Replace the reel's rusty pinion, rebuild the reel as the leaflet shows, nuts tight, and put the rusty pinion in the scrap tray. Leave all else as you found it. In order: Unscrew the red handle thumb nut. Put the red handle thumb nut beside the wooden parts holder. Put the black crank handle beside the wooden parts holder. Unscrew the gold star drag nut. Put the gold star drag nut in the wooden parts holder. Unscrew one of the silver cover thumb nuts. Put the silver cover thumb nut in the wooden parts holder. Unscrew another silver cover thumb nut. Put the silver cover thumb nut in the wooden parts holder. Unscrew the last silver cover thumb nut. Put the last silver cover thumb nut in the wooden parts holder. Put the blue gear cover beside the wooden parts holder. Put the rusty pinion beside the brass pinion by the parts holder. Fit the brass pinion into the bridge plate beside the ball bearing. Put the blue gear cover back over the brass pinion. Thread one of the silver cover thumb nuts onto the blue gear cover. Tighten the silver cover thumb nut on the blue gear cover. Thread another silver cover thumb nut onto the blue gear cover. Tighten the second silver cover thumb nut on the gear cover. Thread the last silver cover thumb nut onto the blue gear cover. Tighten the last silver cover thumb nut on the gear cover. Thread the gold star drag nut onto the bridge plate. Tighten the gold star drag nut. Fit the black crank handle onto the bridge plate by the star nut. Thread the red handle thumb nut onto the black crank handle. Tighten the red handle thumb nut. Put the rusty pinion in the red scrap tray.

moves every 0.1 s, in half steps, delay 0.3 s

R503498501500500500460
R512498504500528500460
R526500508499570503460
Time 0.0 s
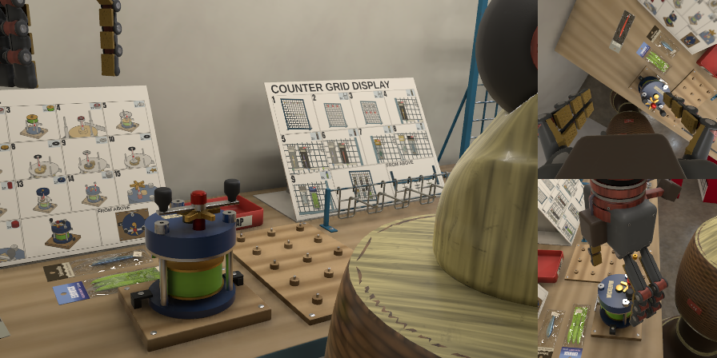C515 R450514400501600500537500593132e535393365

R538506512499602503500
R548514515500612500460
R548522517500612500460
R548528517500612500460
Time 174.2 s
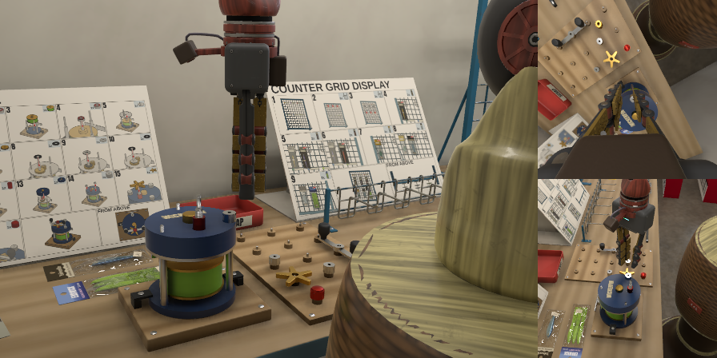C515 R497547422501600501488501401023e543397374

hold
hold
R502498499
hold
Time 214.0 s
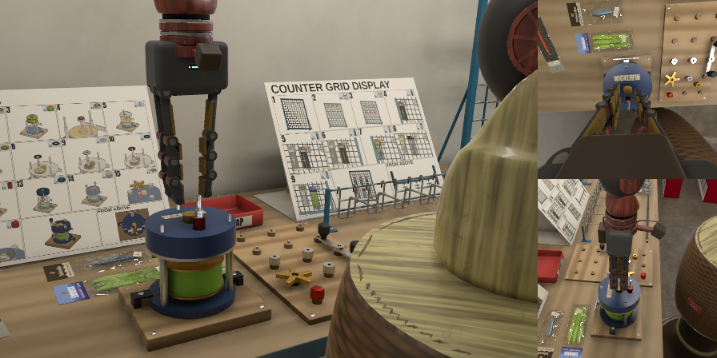C515 R480549418501600500588499547029e535400375

hold
hold
hold
R502496499
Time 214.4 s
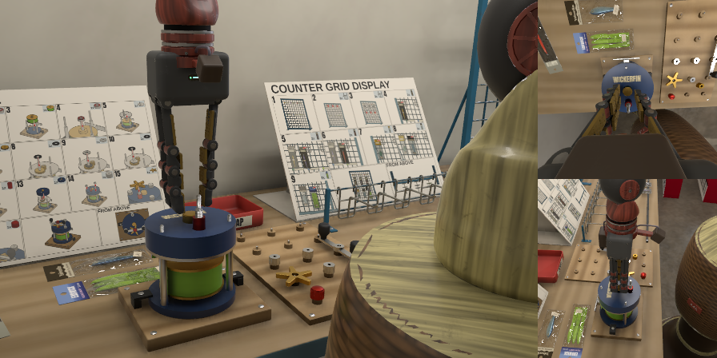C515 R480550418500600500588500547029e533400377

hold
hold
hold
hold
R503498501
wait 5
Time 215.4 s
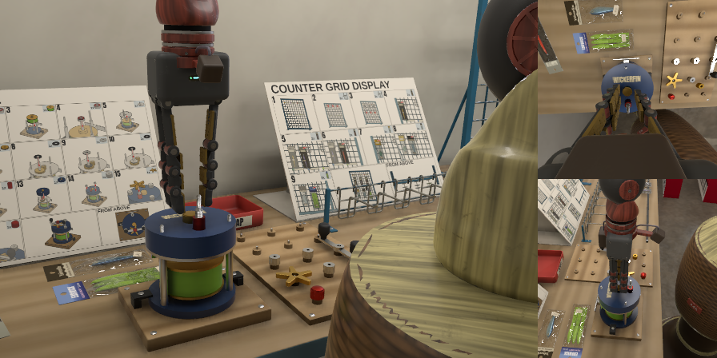C515 R480551418500600500588500547029e533400377

hold
R503508501
R503518501
R502522499
R502516499
R504508499
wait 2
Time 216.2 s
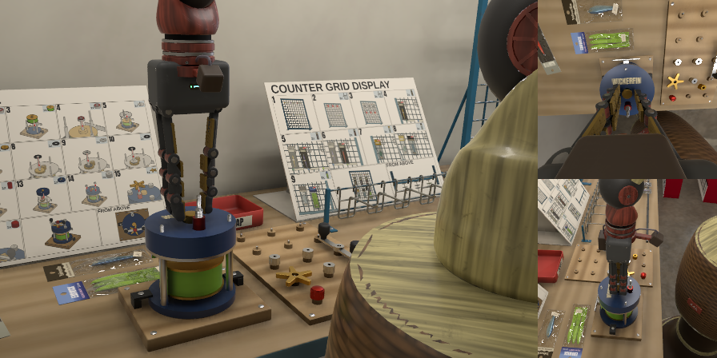C515 R480554419500600500588500547029e531402379

R502496499501500502482
hold
R502498499
hold
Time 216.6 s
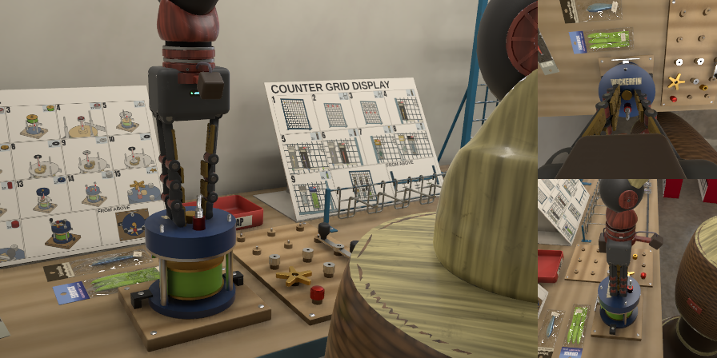C515 R480555419500600500588500547029e530402379

hold
hold
hold
hold
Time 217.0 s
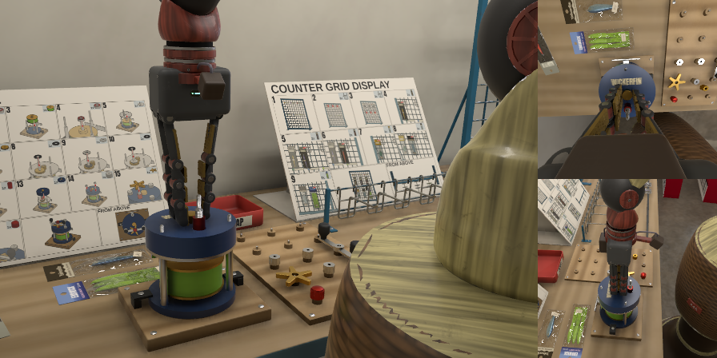C515 R480555419500600500588500547020e530402379

hold
hold
R502478499
R502456499
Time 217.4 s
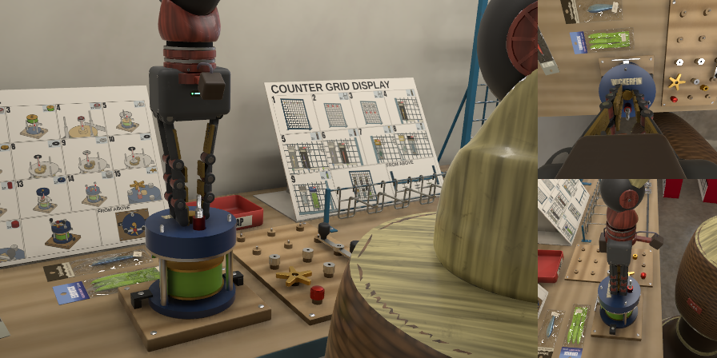C515 R480555419500600500588500547019e530402379

R502428499
R504412499
R503410501
R505424507
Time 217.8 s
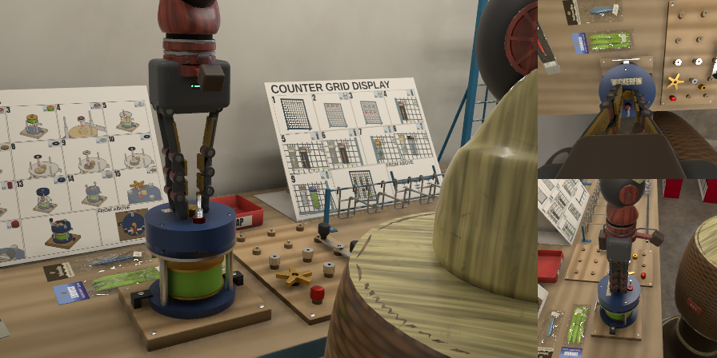C515 R480552419500600500588500547019e533400377

R514452529
R526480556
R537508580
R546528594
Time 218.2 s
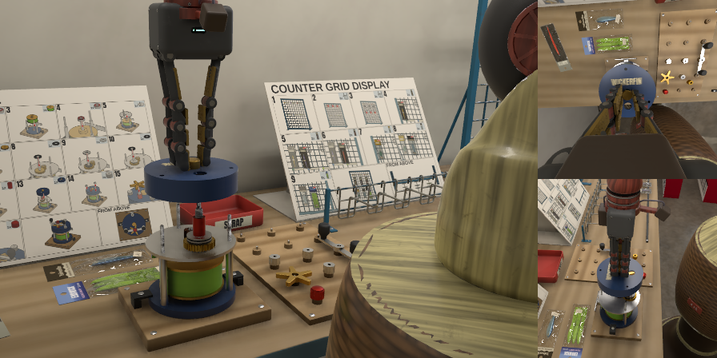C515 R481537419499600500588500547019e542395370

R546542596
R548554593
R543560587504500499500
R542568583
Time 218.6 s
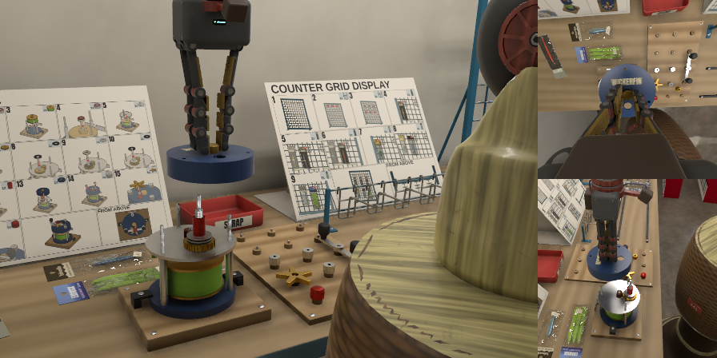C515 R487536433499600499588501547019e541396377

R541572579
R540574577
R537574574
R532572567
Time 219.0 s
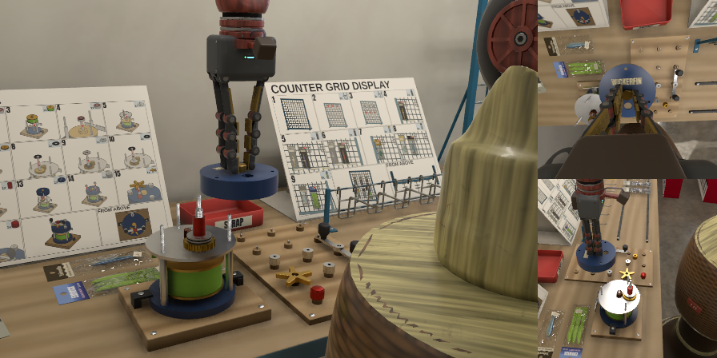C515 R495548452500600499588501547019e536403392

R526564550
R518550534
R510532516
R503518503
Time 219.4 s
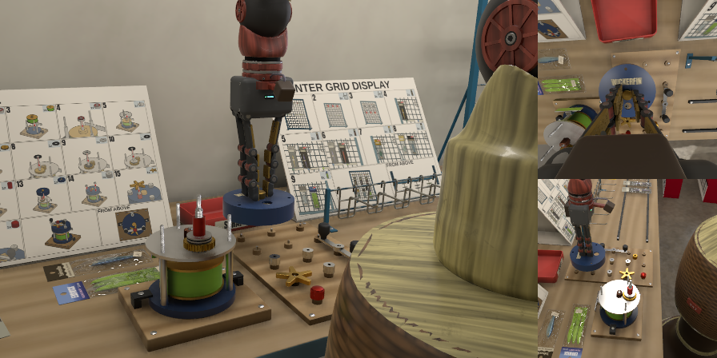C515 R503564467500600499588501547019e533413409

hold
hold
R501496497
hold
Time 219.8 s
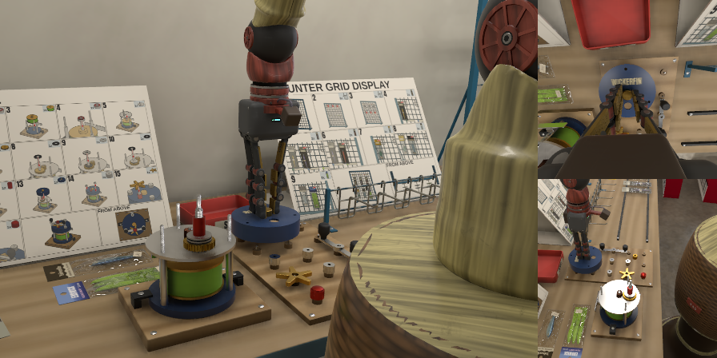C515 R505572472500600500588500547019e532419415

hold
hold
hold
R501496496
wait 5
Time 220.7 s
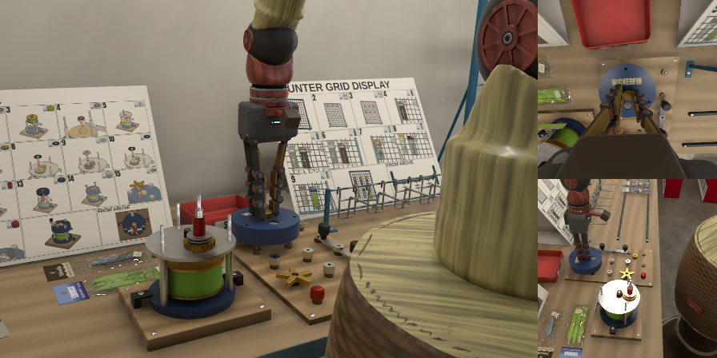C515 R505573472500600500588500547019e532419415

hold
R499506498
R500516500
R502522499
R502518499
R501514497
R501508497
R501502497
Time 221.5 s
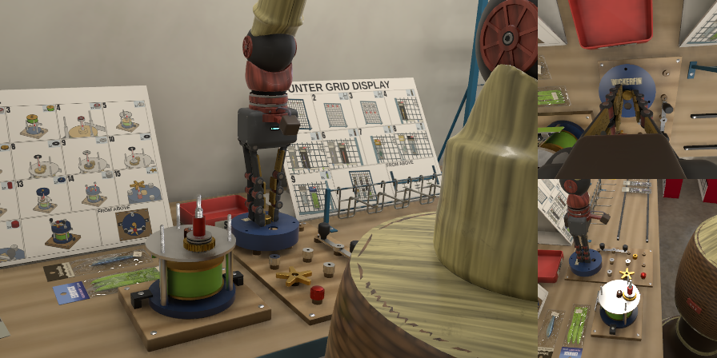C515 R505576472500600500588500547019e531421417

hold
hold
R501498497500500500510
R501496497
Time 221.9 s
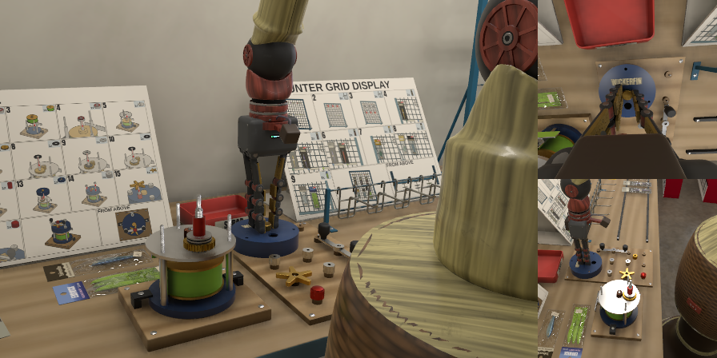C515 R505579472500600500588500547019e531423419

hold
hold
hold
hold
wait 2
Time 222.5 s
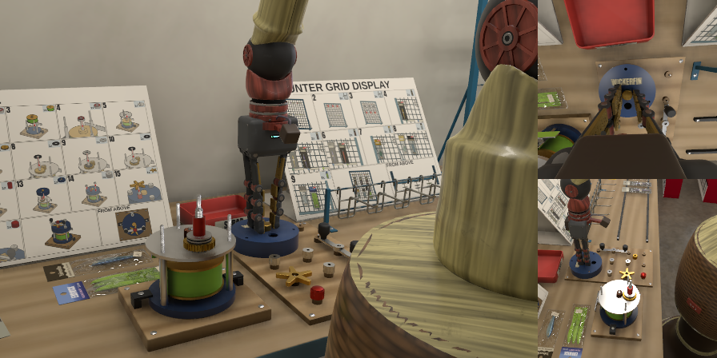C515 R505579472500600500588500547027e531423419

R501480497
R500460494500500500494
R493444479500506500500
R484442459500510500500
R472438438500512500500
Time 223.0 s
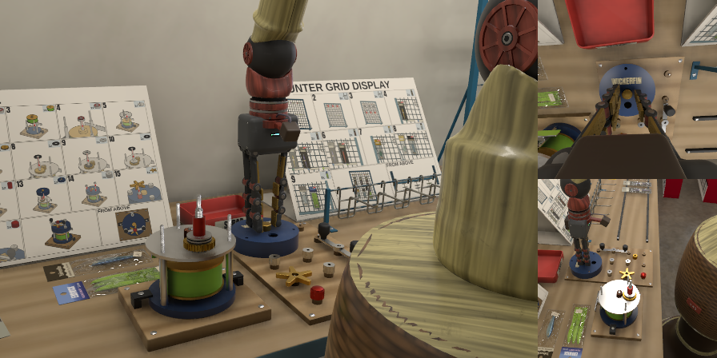C515 R505577472500600500588500547029e531422418

R464436422500512500500
R461436414500514500500
R462436411498514501500
R462436411498514501500
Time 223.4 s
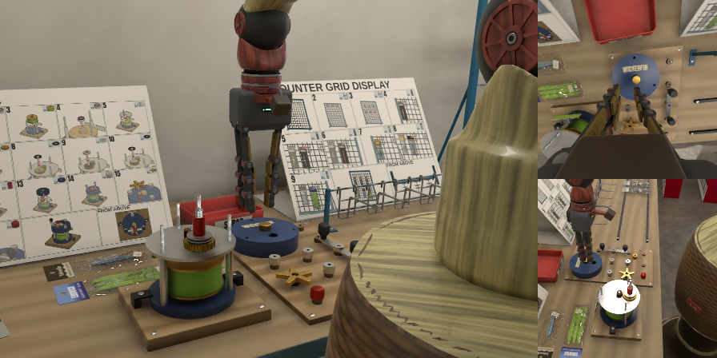C515 R501565463500600501591500541024e532414408

R460438410498514501500
R457442409498512501500
R459446408496512501500
R459450408496514501500
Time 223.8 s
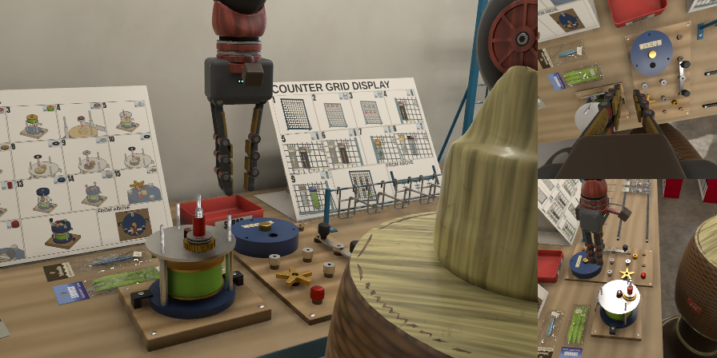C515 R493553446500600502595499532023e534404392

R461458412496514501500
R468476428498512501500
R478498448498512501500
R488530472496510501500
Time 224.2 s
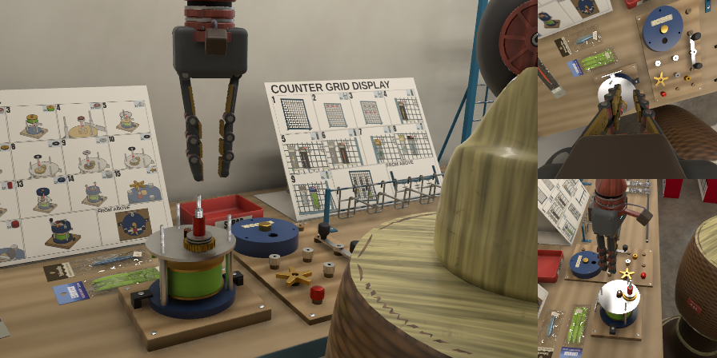C515 R484542427500600501597500523023e538398378

R494554489496506501500
R502562499
R503554501
R504536499
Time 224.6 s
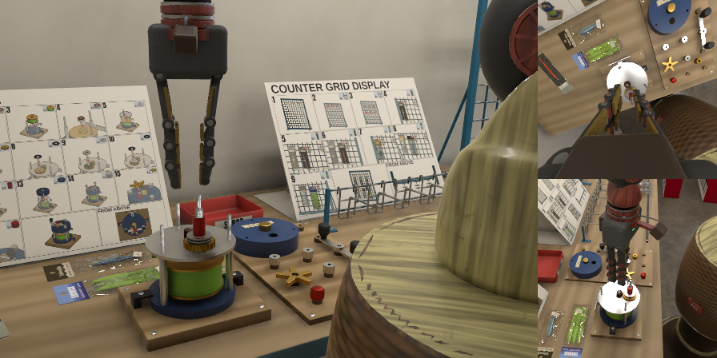C515 R480544418500600501599500516023e537397373

R503520497
hold
R502500499
hold
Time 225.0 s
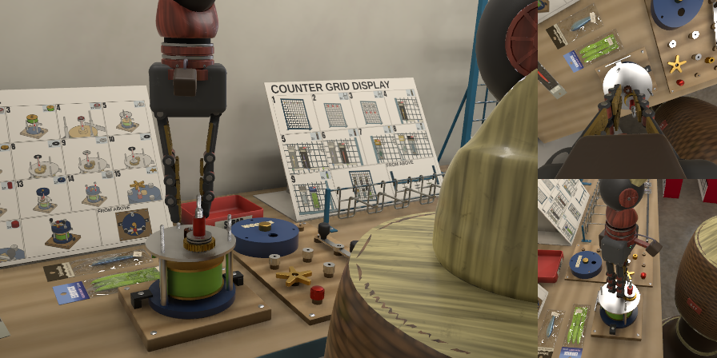C515 R480555418500600500599500515023e531402379

hold
hold
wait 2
R503498501
hold
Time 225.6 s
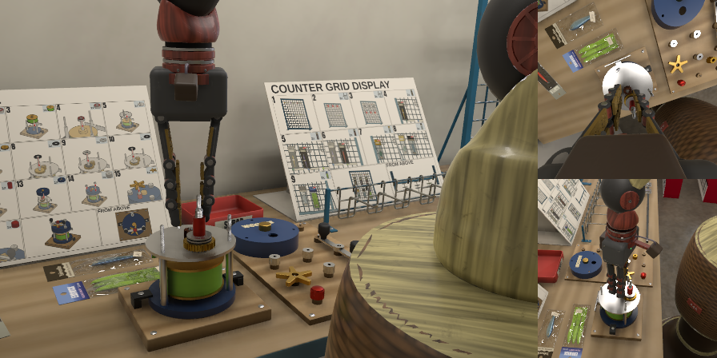C515 R480555418500600500599500515023e530402379

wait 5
R502506499
R503516501
R504520501
R502514499
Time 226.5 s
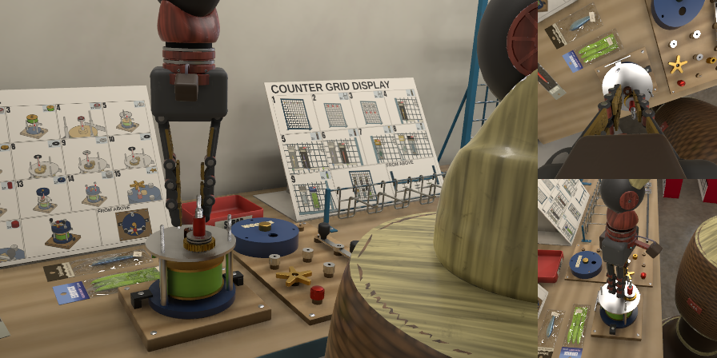C515 R480556418500600500599500515023e530402379

R502506499
hold
hold
R502498499500500500486
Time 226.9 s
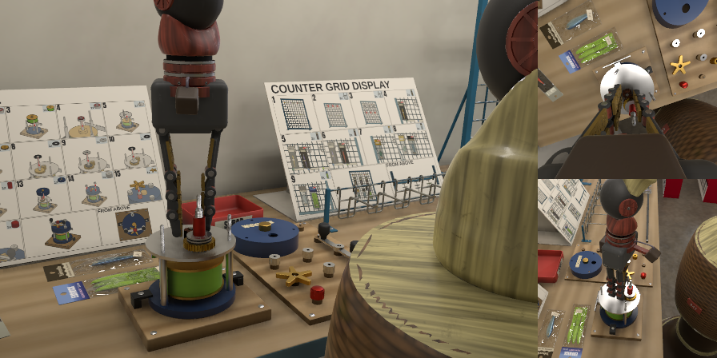C515 R480559419500600500599500515023e528404381

hold
hold
hold
hold
hold
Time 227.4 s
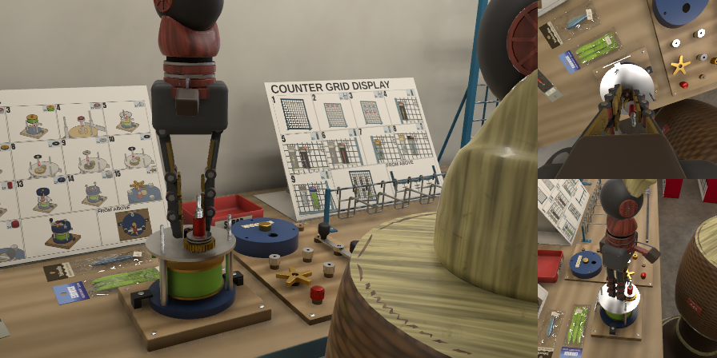C515 R480560419500600500599500515020e528404381

hold
hold
hold
hold
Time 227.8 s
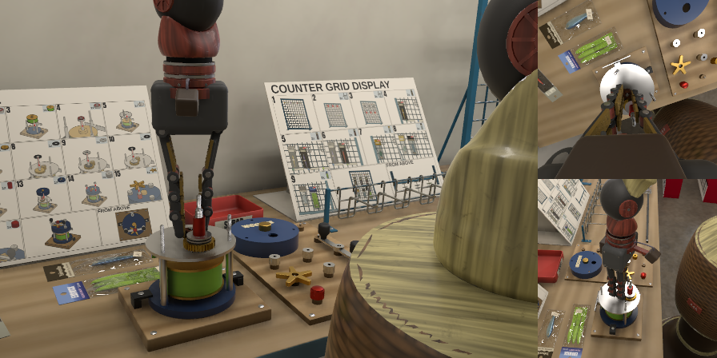C515 R480560419500600500599500515016e528404381

R502480499
R502458499
R502428499
R504412499
R504412499
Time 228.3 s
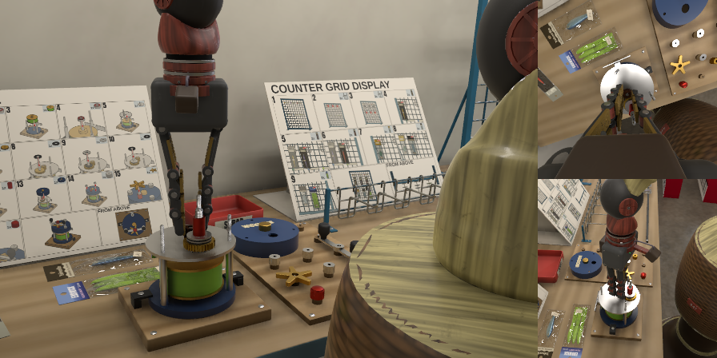C515 R480558419500600500599500515016e528404381

R511426500499496498500
R531452504499492498500
R555478510500488500500
R583512513500488500500
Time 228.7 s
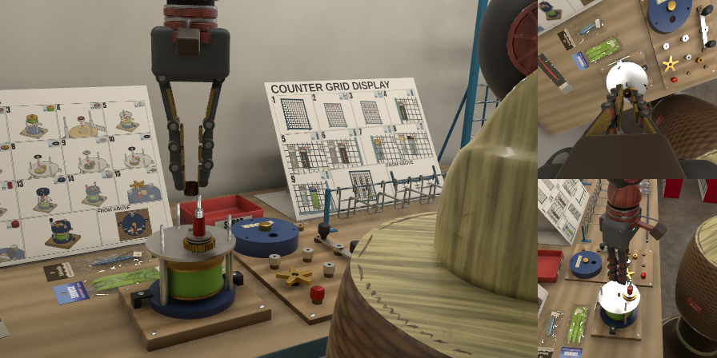C515 R481542418499600500599501515016e537398373

R597534517500486500500
R601552515501486497500
R597560517501486497500
R594568514501488497500
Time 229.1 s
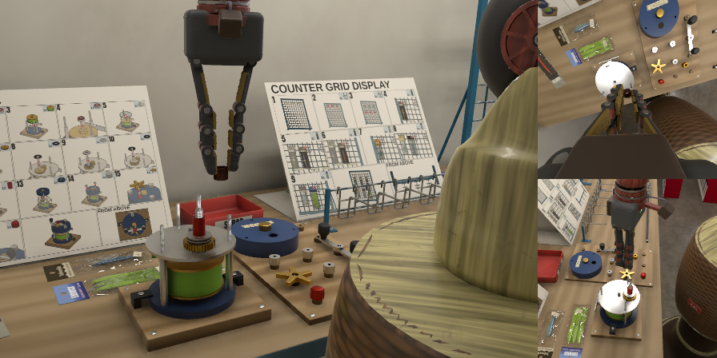C515 R493540420499600500597501523016e545395370

R592568514501488497500
R594568514503486497500
R594568514503486497500
R591570512502486499500
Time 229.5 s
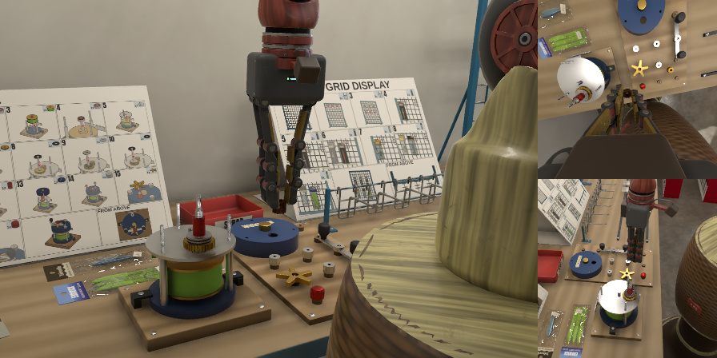C515 R512553424499600499595501532016e547397374

R583566513502488499500
R565558509503488497500
R544548506503488497500
R522534501
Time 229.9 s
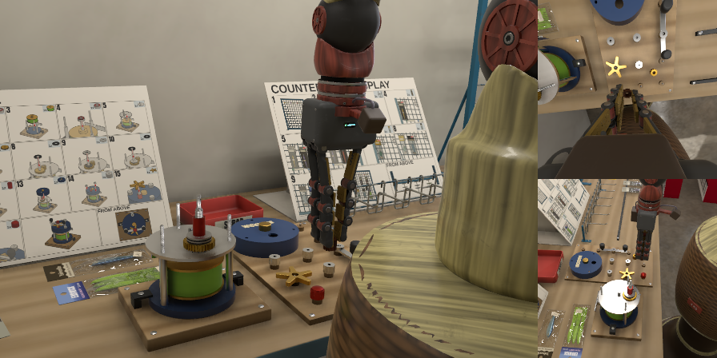C515 R530567427499600499591502542016e548402384

R508520499
R501508497
R499500498
hold
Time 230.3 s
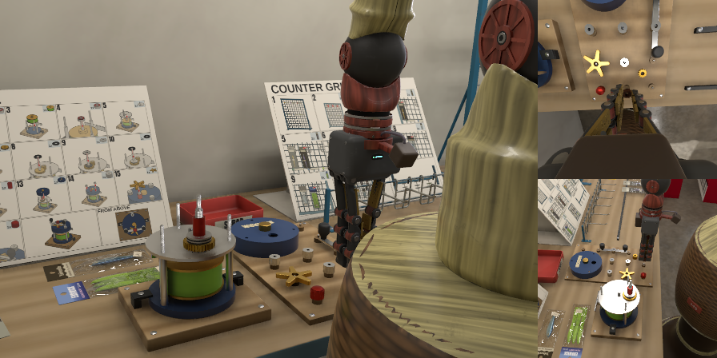C515 R538576428500600500588500547016e549408394

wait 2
R501510497
R499520496
R499522496
R499514498
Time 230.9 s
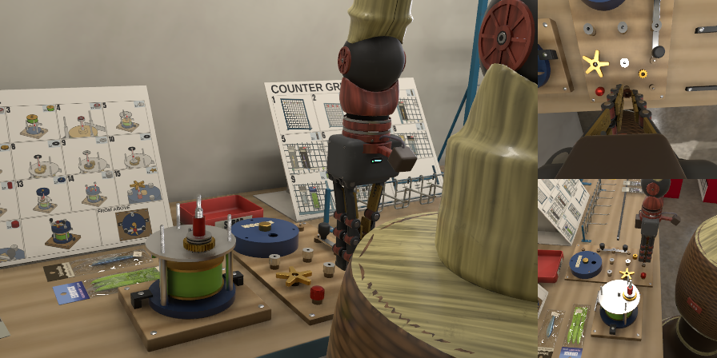C515 R538577428500600500588500547016e548409395

R502506499
R503502497
hold
hold
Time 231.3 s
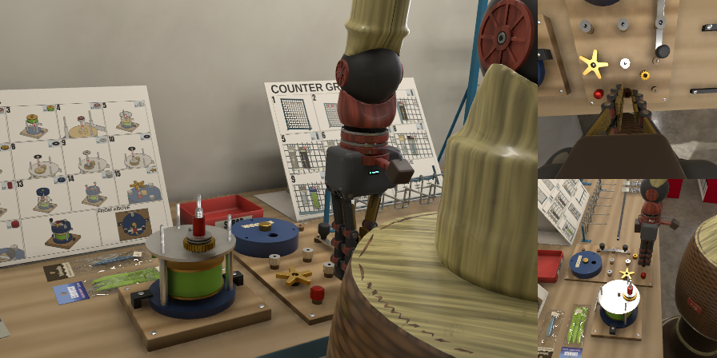C515 R537581428500600500588500547016e547412399

R501500497500500500510
R501498497500500500507
hold
hold
hold
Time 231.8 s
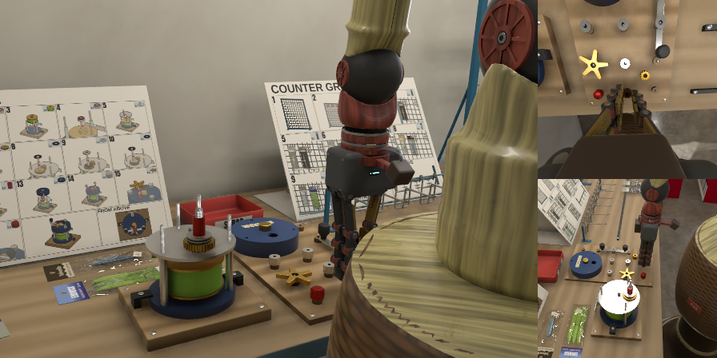C515 R537581428500600500588500547016e547412399

hold
hold
hold
hold
